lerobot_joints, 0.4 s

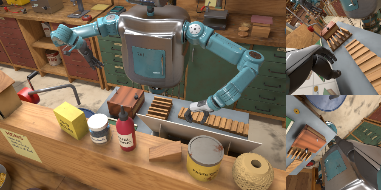R joints 85 58 -54 114 134 -99 165, 348 -151 273, -18 93 -31, -46 -36 -81, 29, tips 55 104 74, 27 144 97, 4 153 102. L joints 55 70 -47 96 112 -79 -69, 432 340 82, 0 -1 -100, -5 100 -1, 34, tips 15 -22 124, 24 -71 125, 6 -72 125. Torso joints 294. Base. Camera 1152 414 835, -70 -32 -64, -37 93 -6
{"right_j1.pos": 84.5, "right_j2.pos": 57.6, "right_j3.pos": -54.4, "right_j4.pos": 113.5, "right_j5.pos": 134.2, "right_j6.pos": -98.6, "right_j7.pos": 165.2, "right_grip.pos": 31, "right_thumb_x.pos": 55.2, "right_thumb_y.pos": 103.9, "right_thumb_z.pos": 74.0, "right_index_x.pos": 26.9, "right_index_y.pos": 143.6, "right_index_z.pos": 97.0, "right_middle_x.pos": 4.0, "right_middle_y.pos": 152.9, "right_middle_z.pos": 101.6, "left_j1.pos": 55.1, "left_j2.pos": 70.2, "left_j3.pos": -46.6, "left_j4.pos": 96.3, "left_j5.pos": 111.6, "left_j6.pos": -79.4, "left_j7.pos": -69.0, "left_grip.pos": 35, "left_thumb_x.pos": 14.8, "left_thumb_y.pos": -22.5, "left_thumb_z.pos": 124.3, "left_index_x.pos": 23.8, "left_index_y.pos": -71.3, "left_index_z.pos": 125.0, "left_middle_x.pos": 6.2, "left_middle_y.pos": -71.5, "left_middle_z.pos": 125.1, "t1.pos": 293.9, "forward.pos": 0.0, "left.pos": 0.0, "turn_left.pos": 0.0}

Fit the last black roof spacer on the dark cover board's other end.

{"right_j1.pos": 85.1, "right_j2.pos": 59.6, "right_j3.pos": -53.3, "right_j4.pos": 114.8, "right_j5.pos": 136.4, "right_j6.pos": -99.5, "right_j7.pos": 165.7, "right_grip.pos": 31, "right_thumb_x.pos": 55.3, "right_thumb_y.pos": 103.8, "right_thumb_z.pos": 74.0, "right_index_x.pos": 26.7, "right_index_y.pos": 143.0, "right_index_z.pos": 97.5, "right_middle_x.pos": 3.7, "right_middle_y.pos": 153.5, "right_middle_z.pos": 102.2, "left_j1.pos": 54.5, "left_j2.pos": 69.3, "left_j3.pos": -45.1, "left_j4.pos": 76.7, "left_j5.pos": 112.1, "left_j6.pos": -85.4, "left_j7.pos": -83.3, "left_grip.pos": 36, "left_thumb_x.pos": 14.9, "left_thumb_y.pos": -22.8, "left_thumb_z.pos": 124.3, "left_index_x.pos": 23.8, "left_index_y.pos": -71.3, "left_index_z.pos": 125.0, "left_middle_x.pos": 6.2, "left_middle_y.pos": -70.7, "left_middle_z.pos": 125.1, "t1.pos": 293.9, "forward.pos": -0.2, "left.pos": 0.3, "turn_left.pos": 0.0}
